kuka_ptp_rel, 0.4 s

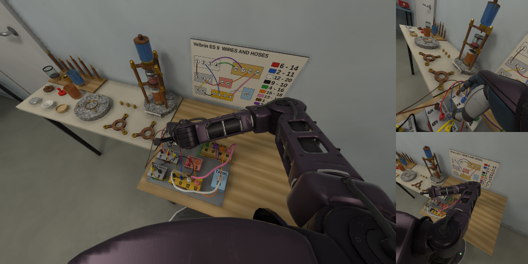R joints 69 23 -99 119 24 -71 107, 418 87 147, -4 35 -94, 99 13 1, 26, tips 12 13 104, 12 66 105, 5 37 62, -8 34 55, -18 33 50. Torso joints 721. Base. Head -5 57. Camera 121 -8 649, 54 -4 -84, -8 -100 0

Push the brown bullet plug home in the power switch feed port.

PTP_REL {A1 14.63, A2 1.95, A3 -6.21, A4 7.35, A5 7.52, A6 -2.30, A7 4.34}
